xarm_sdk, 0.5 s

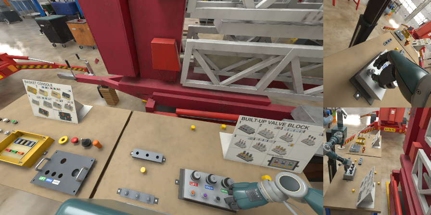R 186 -295 116, -2 5 -100, -35 94 5, 21, tips 15 29 124, 24 65 126, 6 65 125, -10 42 59, -22 40 54. Base. Camera 127 9 733, 64 13 -75, 19 -98 0
arm.set_servo_cartesian([186.0, -294.6, 115.9, 177.1, -0.4, -159.6])
arm.set_gripper_position(189)
arm.move_thumb(15.1, 28.6, 124.2)
arm.move_index(24.4, 65.3, 125.7)
arm.move_middle(5.8, 64.5, 124.9)
arm.move_ring(-9.6, 41.6, 59.3)
arm.move_little(-21.8, 40.4, 54.2)
base.move(0.0, 0.0, 0.0)

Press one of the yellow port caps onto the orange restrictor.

arm.set_servo_cartesian([239.7, -387.3, 129.0, 178.1, -0.1, -175.4])
arm.set_gripper_position(323)
arm.move_thumb(15.1, 20.7, 124.2)
arm.move_index(23.9, 72.8, 125.0)
arm.move_middle(5.8, 72.5, 124.8)
arm.move_ring(-9.6, 40.2, 65.7)
arm.move_little(-21.9, 40.0, 58.5)
base.move(0.1, 0.0, 0.0)
